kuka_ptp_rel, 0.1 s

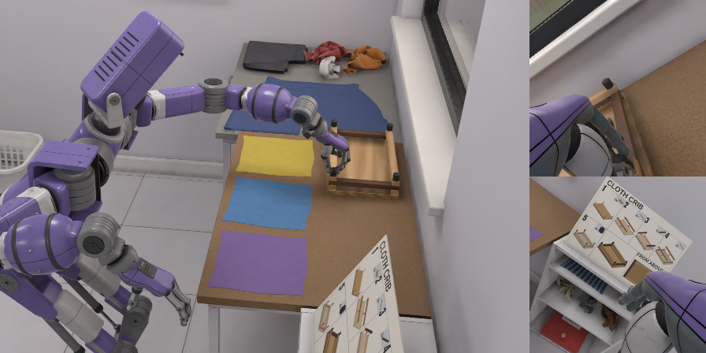R joints 118 119 -71 123 97 -67 6, 335 -466 203, 0 0 -100, 100 0 0, 96, tips 15 -12 123, 21 106 124, 4 106 125, -13 107 122. L joints 113 47 -81 64 66 -57 30, 702 341 92, 1 -1 -100, -99 -14 -1, 10, tips 17 -33 124, 23 -57 126, 4 -59 124, -10 -43 56. Torso joints 368. Base. Camera 627 -1505 1209, -6 84 -53, 99 10 3

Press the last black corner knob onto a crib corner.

R: PTP_REL {A1 -0.03, A2 -0.08, A3 0.02, A4 -0.02, A5 -0.04, A6 -0.02, A7 0.06}
L: PTP_REL {A1 -0.26, A2 -0.15, A3 0.02, A4 -0.29, A5 -0.04, A6 0.27, A7 -0.08}
L: GRIP(0.0)
